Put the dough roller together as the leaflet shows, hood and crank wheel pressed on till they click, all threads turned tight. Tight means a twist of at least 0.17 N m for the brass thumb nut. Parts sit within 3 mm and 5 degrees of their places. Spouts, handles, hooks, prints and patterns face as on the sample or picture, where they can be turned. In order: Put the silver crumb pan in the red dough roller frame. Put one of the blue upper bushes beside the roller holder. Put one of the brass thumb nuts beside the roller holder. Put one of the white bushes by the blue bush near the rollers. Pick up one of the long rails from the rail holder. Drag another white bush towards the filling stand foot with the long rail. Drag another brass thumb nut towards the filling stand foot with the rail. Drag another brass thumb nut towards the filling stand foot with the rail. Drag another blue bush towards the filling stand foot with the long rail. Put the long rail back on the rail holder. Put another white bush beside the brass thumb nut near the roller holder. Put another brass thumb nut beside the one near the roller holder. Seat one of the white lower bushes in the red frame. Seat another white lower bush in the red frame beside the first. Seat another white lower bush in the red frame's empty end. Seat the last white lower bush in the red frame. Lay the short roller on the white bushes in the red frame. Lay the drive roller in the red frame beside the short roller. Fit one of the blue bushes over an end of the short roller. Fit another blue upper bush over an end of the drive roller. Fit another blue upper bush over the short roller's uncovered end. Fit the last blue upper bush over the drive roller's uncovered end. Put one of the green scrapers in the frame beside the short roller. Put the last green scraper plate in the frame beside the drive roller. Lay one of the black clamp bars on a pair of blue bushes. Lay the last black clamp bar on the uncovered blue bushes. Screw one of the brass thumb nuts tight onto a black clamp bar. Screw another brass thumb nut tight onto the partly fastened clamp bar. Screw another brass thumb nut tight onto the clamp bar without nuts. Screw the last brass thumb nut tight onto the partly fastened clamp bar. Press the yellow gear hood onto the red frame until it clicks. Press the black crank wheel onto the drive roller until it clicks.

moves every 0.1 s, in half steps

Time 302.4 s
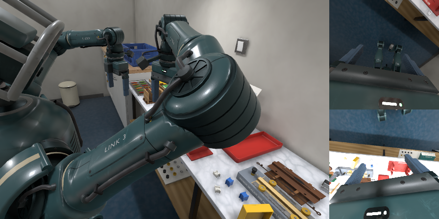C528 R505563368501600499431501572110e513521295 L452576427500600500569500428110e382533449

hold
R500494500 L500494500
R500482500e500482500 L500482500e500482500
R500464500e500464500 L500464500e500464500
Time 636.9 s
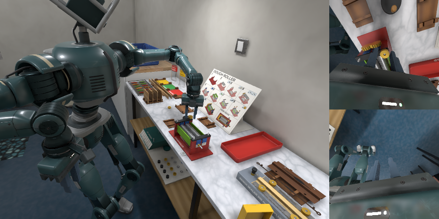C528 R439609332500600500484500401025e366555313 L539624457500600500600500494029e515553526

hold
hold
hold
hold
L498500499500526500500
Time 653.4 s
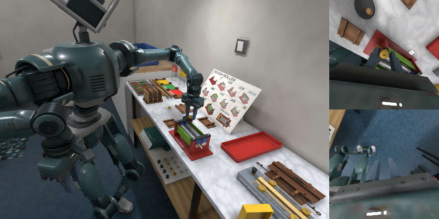C528 R439609332500600500484500401025e366555313 L539624457500600500580500440033e515552526

L500500500500386500500
L500500500500400500500
L500498500500422500467
L500500500500456500500
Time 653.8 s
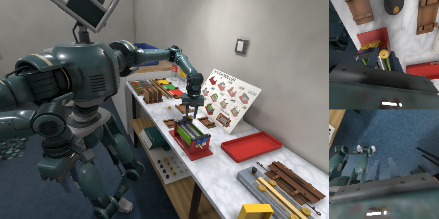C528 R439609332500600500484500401025e366555313 L539624457500600500600500501027e515553526

hold
hold
hold
hold
L500500500500524500500
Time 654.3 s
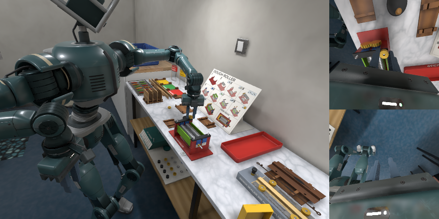C528 R439609332500600500484500401025e366555313 L539624457500600500600500502023e515553527

L500500500500552500500
L500500500500578500500
L500500500500594500500
L500500500500602500500
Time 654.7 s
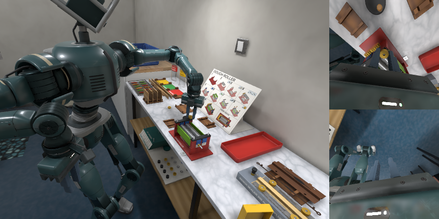C528 R439609332500600500484500401025e366555313 L539624457500600500585500448023e515553527

L500500500500602500500e499492497
L500500500500606500500
L498500499500602500500
L498502499500588500500
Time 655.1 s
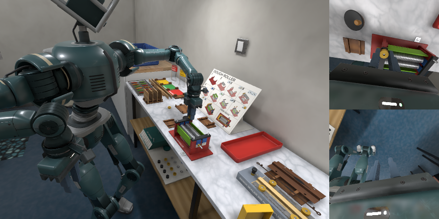C528 R439609332500600500484500401025e366555313 L539624457500600500530500404023e515553526

L500502500500568500500
L500500500500540500500
hold
hold
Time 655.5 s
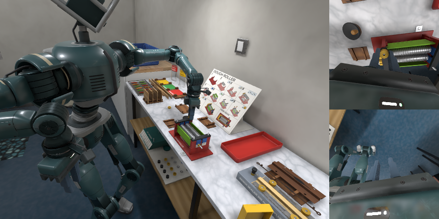C528 R439609332500600500484500401025e366555313 L539624457500600500508500400023e515553526

hold
L500500500500504500511
hold
hold
hold
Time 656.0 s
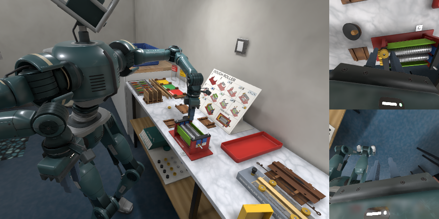C528 R439609332500600500484500401025e366555313 L539624457500600500506500400034e515553526

L500494500
L500480500
L500470500
L499468502500498500500
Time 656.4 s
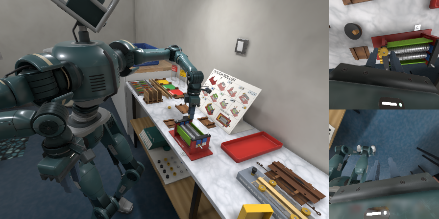C528 R439609332500600500484500401025e366555313 L539621457500600500506500400034e515552527

L496476513500488500503
L491486528500472500500
L484492549500456500500
L478496566500440500500
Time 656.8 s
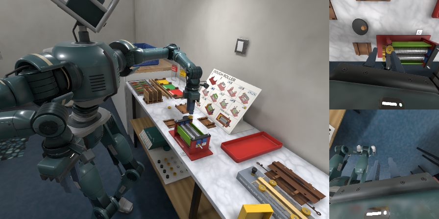C528 R439609332500600500484500401025e366555313 L537617463500600500525500403037e511551533

L473498575500430500500
L472500577500428500500
L473500580500428500500
L473500580500428500500
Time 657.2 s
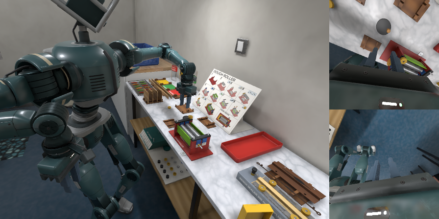C528 R439609332500600500484500401025e366555313 L531617479501600500569499428037e499553546

L473502580499428502500
L472502577499428502500
L472500577502428501500
L474500578502428501500e418510538
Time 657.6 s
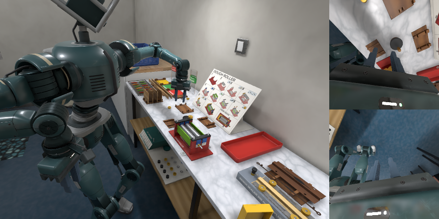C528 R439609332500600500484500401025e366555313 L525617495500600500596500473037e482554557

L473500580500428500500e416516531
L473500580500428500500e413518528
L474500578500428500500
L472502577499428502500
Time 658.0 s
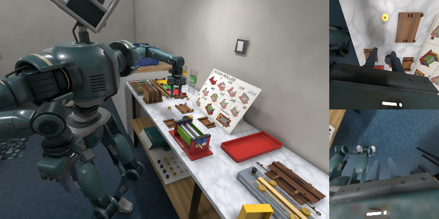C528 R439609332500600500484500401025e366555313 L520617512501600500597500525037e464557563

L472510579499428502500
L472520577500428500500e427508505
L479534565502440501500e444508503
L485546544502460501500e468506500
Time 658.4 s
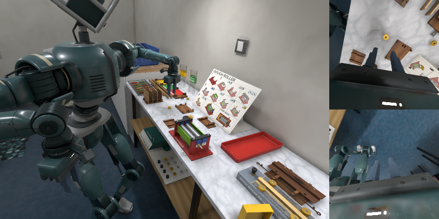C528 R439609332500600500484500401025e366555313 L514621527500600500573500569037e449559564

L494552523500480500500e487502500
L497552509500492500500e500502500
L501556503e510500501
L501566498e521496501
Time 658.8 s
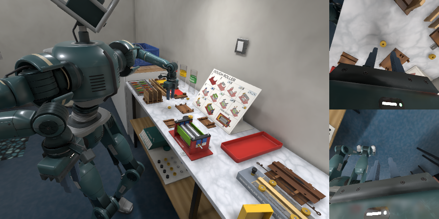C528 R439609332500600500484500401025e366555313 L513632531500600500565500576037e449559564

L501564498e523500499
L500550500
L500530500
hold
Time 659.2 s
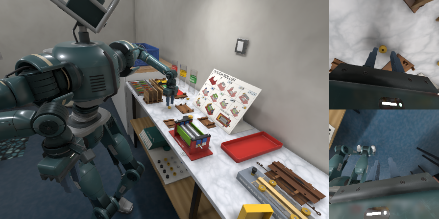C528 R439609332500600500484500401025e366555313 L513643531500600500566500575037e453559564

hold
hold
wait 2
L499506497500502500500
L495512496
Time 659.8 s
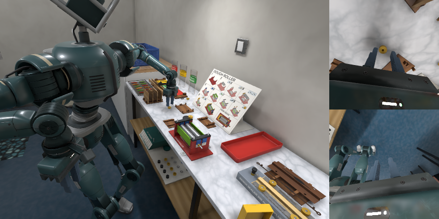C528 R439609332500600500484500401025e366555313 L513644530500600500566500575037e453559564

L495520496500502500500
L497524497500502500500
L498522499
L500516500
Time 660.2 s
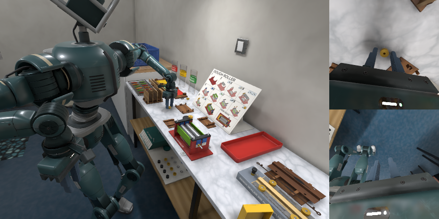C528 R439609332500600500484500401025e366555313 L512648530500600500567500574037e455559564

L500510500
hold
hold
L498500499500500500463
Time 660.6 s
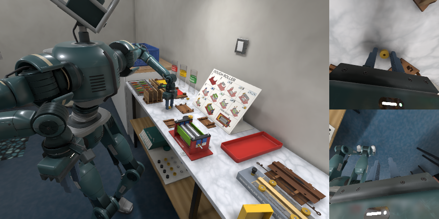C528 R439609332500600500484500401025e366555313 L512649530500600500567500574037e456558564

hold
L500500500
hold
hold
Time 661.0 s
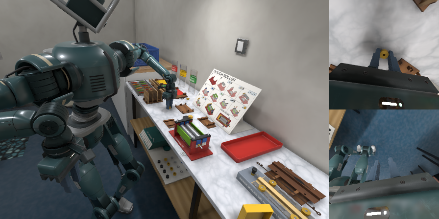C528 R439609332500600500484500401025e366555313 L512649530500600500567500574022e456558564

hold
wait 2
L500486500
L500472500
L498458499e474504502
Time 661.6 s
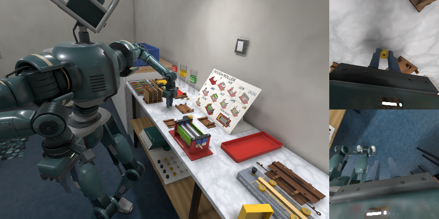C528 R439609332500600500484500401025e366555313 L512645530500600500567500574022e455558564

L498446499e472504501
L500426500e470502501
L501408498e470502501
L501402485500490500500e481506500
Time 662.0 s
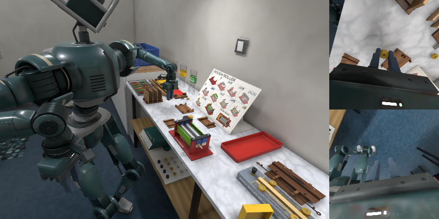C528 R439609332500600500484500401025e366555313 L512629529500600500567500575022e448559564

L502406469500478500500
L507430441500460500500
L509458415499442502500
L510480400499432502500
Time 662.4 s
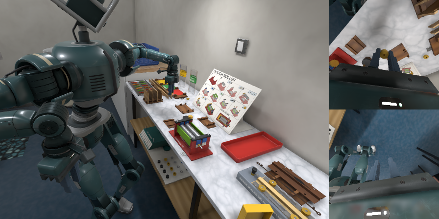C528 R439609332500600500484500401025e366555313 L514616516500600500539500592022e454559564

L511494396500430500500
L509500396498428499500
L509500396498428499500
L509500396498428499500
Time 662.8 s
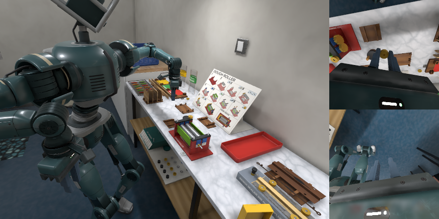C528 R439609333500600500484500401025e366555313 L516616494500600501489500599022e475555560

L511500396497428501500
L511500396497426501500
Re501500498 L511498396498426499500e602480427
L509498396500426500500e597480418
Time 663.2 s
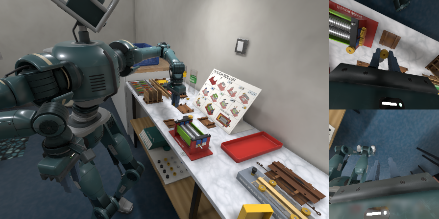C528 R439609332500600500484500401025e367555313 L518615472500600500440500580022e498552547

L511498398500428500500e585480415
L509500402497432501500e572486410
L508498412498438499500
L505498434498454499500
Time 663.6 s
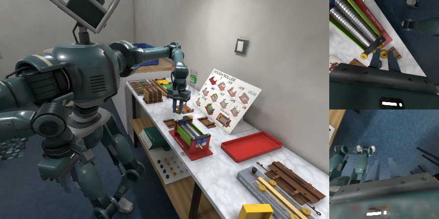C528 R439609332500600500484500401025e366556313 L520615453500600500411500545022e514549528

L503498459500470500500
L502500482500486500500
hold
hold
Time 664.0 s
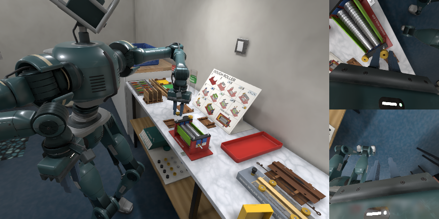C528 R439609332500600500484500401025e366556313 L520615449500600500407500536022e517548523

hold
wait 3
L501508498
L501516498500502500500
L501524498
